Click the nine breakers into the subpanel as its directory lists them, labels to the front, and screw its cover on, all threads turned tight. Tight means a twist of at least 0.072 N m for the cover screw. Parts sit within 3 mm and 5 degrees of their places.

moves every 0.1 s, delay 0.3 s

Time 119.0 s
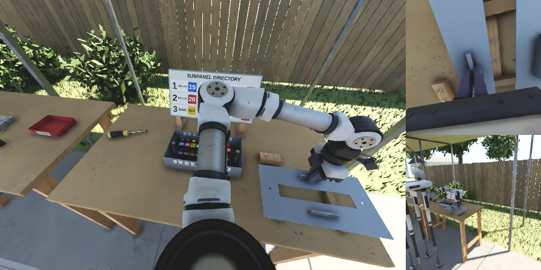C547 R595622313500600500483500401006e506555332 E510546

R450499530
R450499530499499501500
R450499530
R449499530
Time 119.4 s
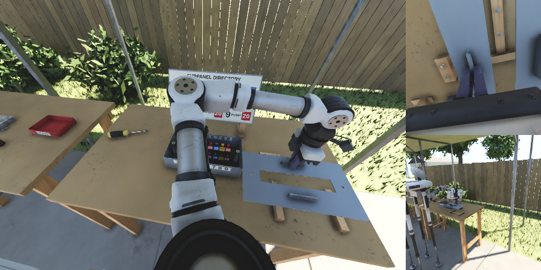C547 R578616323501600500483501402006e487553330 E510546

R449499530500499500500
R450499530500498500500
R450499530
R450498530
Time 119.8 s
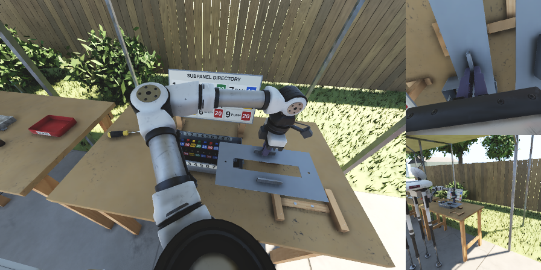C547 R556616336500600500483500401006e466555324 E510546

R450498530
R450498530
R450499531
R451501530
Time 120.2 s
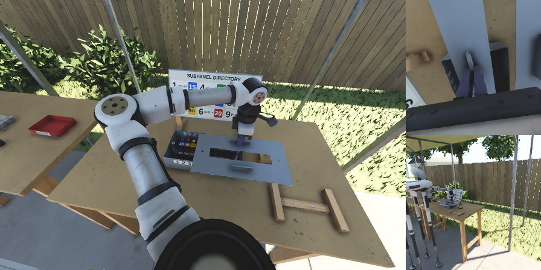C547 R535616349501600501484501401006e450557316 E510546

R453503528
R464509521
R481515511
R495515503
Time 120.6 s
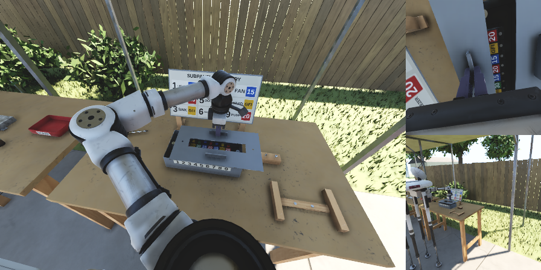C547 R514616363501600501484501401006e441560308 E510546

R500508500
hold
hold
R500498499498500500500
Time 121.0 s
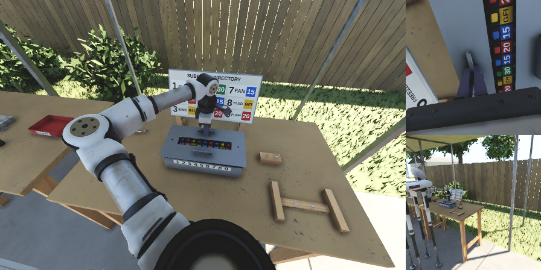C547 R504622369500600501485501401006e437564306 E510546

hold
R501498499
R501499498498501500500
R501499498498502500500
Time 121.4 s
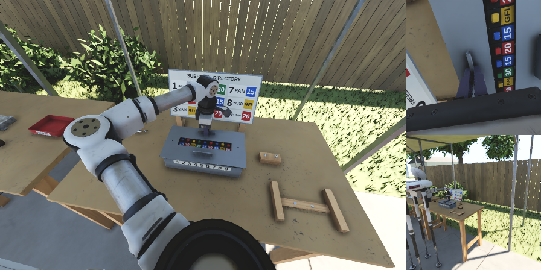C547 R504622369500600500485501401006e437564306 E510546

R501500499
R500501500
R500504500
R500505499
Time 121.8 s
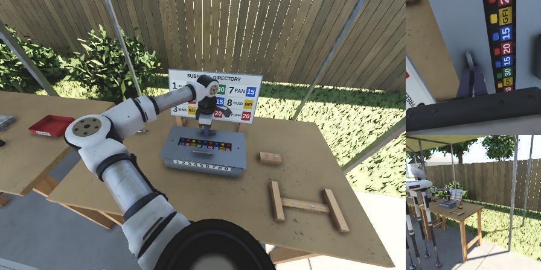C547 R504623368500600499483499401006e438564307 E510546

R500506499
R500506499
R500505500
R500502500
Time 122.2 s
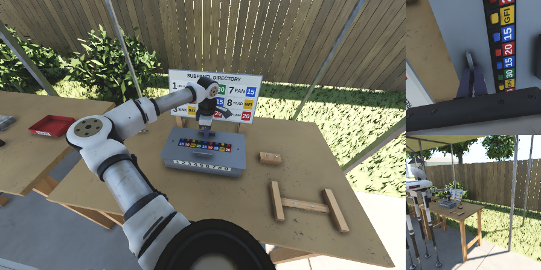C547 R505625368500600499483499401006e438565307 E510546

hold
R500500499
hold
hold
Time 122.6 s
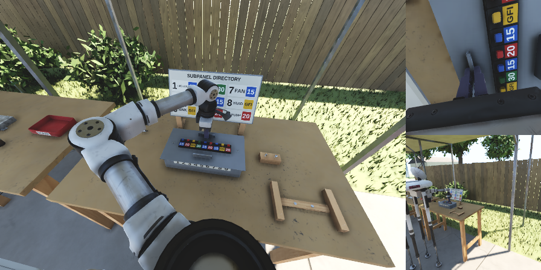C547 R505627368500600499483499401006e438566307 E510546

R500501499500500500516
hold
hold
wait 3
R500493500
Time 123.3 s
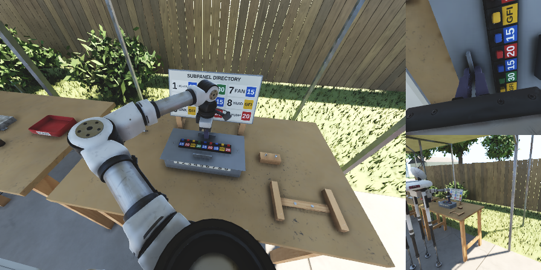C547 R505627368500600499483499401015e438566307 E510546

R501481500500499500500
R512476497500494500500
R531481492500485500500
R546489488500476500500
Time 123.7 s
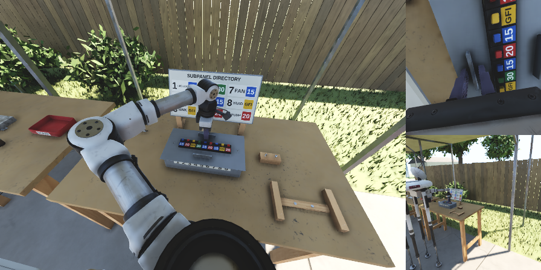C547 R505625368500600499483499401022e438566307 E510546

R554496486500470500500
R557500485500465500500e531493523
R558502484500461500500
R558502484500459500500
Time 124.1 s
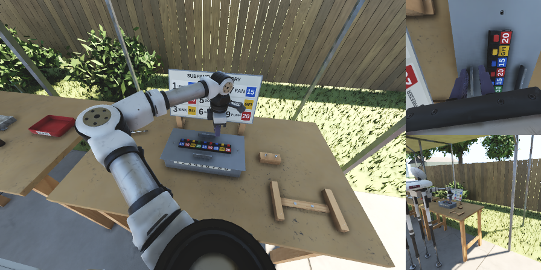C547 R519618364500600499509499400022e443560311 E510546

R558501485500458500500
R557501485500459500500
R557502484500461500500
R552508485500467500500
